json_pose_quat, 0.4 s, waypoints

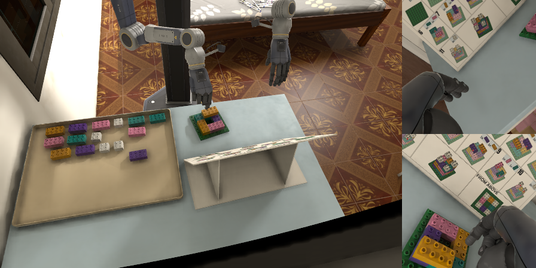R 433 137 99, 6 1 -100, 96 27 6, 22, tips 15 21 125, 15 73 125, 6 43 74, -10 41 66, -21 39 59. L 303 411 132, 0 0 -100, -100 0 0, 96, tips 15 12 123, 21 -106 124, 4 -106 125, -12 -107 122, -28 -104 102. Base. Camera 1063 81 836, -55 4 -84, 2 100 4
{"right": {"position": [0.433, 0.137, 0.099], "rotation": [0.022, 0.604, 0.797, 0.023], "gripper": 0.022, "thumb": [0.015, 0.021, 0.125], "index": [0.015, 0.073, 0.125], "middle": [0.006, 0.043, 0.074], "ring": [-0.010, 0.041, 0.066], "little": [-0.021, 0.039, 0.059]}, "left": {"position": [0.303, 0.411, 0.132], "rotation": [0.001, 0.708, -0.707, -0.002], "gripper": 0.096, "thumb": [0.015, 0.012, 0.123], "index": [0.021, -0.106, 0.124], "middle": [0.004, -0.106, 0.125], "ring": [-0.012, -0.107, 0.122], "little": [-0.028, -0.104, 0.102]}, "base": [0.000, 0.000, 0.000]}

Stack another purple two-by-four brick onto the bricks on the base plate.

{"right": {"position": [0.517, 0.020, 0.094], "rotation": [0.057, 0.620, 0.782, -0.028], "gripper": 0.023, "thumb": [0.015, 0.021, 0.124], "index": [0.015, 0.072, 0.125], "middle": [0.006, 0.043, 0.075], "little": [-0.021, 0.039, 0.060]}, "left": {"rotation": [0.000, 0.708, -0.707, -0.002], "ring": [-0.013, -0.107, 0.122]}}
